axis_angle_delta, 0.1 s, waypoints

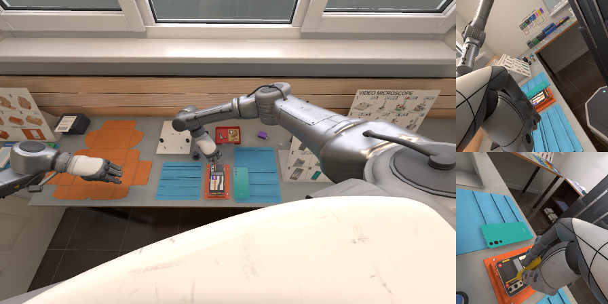R 503 -70 120, -5 -2 -100, -94 -32 5, 4, tips 17 41 133, 25 61 134, 7 62 134, -11 36 73. L 452 302 240, -9 -29 -95, 30 91 -30, 0, tips 23 -48 87, 19 -50 134, 6 -47 80, -11 -44 71. Base. Head -18 60. Camera 120 -18 835, 47 -16 -87, -31 -95 0

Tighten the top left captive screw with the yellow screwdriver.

right position: 0.0 0.0 -0.4; rotation: 0.21 -0.83 -0.52 0.9; gripper: 0.0; thumb: 0.4 1.9 -0.8; index: -0.1 -0.9 -0.3; middle: -0.1 -1.0 -0.5; ring: 0.0 0.1 -0.1
left position: 0.0 0.0 0.0; rotation: -0.59 0.19 -0.79 0.4; thumb: 0.0 0.0 0.0; index: -0.1 -0.1 0.0; middle: 0.0 0.0 0.0; ring: 0.0 0.0 0.0
base: 0.0 0.0 0.0
head: 0.1 0.0
